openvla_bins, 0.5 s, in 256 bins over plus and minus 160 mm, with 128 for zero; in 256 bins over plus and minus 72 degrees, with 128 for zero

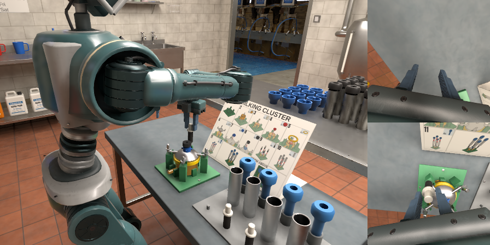R 30 16 1043, -1 91 41, 80 25 -54, 30. L -159 -37 1244, -1 92 40, 100 4 -8, 46. Base. Camera 601, 1 -92 -40

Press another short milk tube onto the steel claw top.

133 104 96 128 125 126 94 128 128 128 128 128 128 108 128 128 128
